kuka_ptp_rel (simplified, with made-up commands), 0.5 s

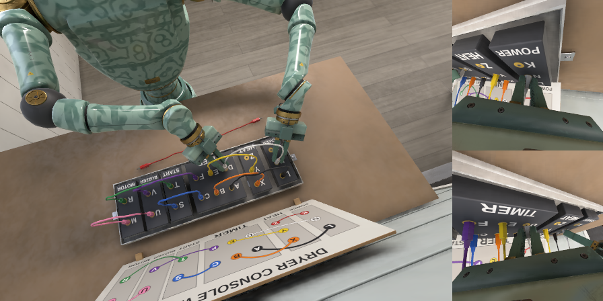R joints 97 -1 -102 78 63 -57 79, 591 153 903, 57 43 -70, -60 80 0, 13. L joints 77 65 -77 96 89 -44 14, 623 325 899, 63 -34 -70, 47 88 0, 13. Torso joints 263. Base. Camera 790 112 1534, -35 10 -93, 31 95 -2

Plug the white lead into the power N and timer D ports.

R: PTP_REL {A1 -0.85, A2 -0.39, A3 -0.28, A4 -0.98, A5 0.20, A6 0.37, A7 -0.67}
R: GRIP(0.3)
L: PTP_REL {A1 0.88, A2 0.58, A3 0.36, A4 1.09, A5 0.46, A6 -1.35, A7 0.99}
L: GRIP(0.0)
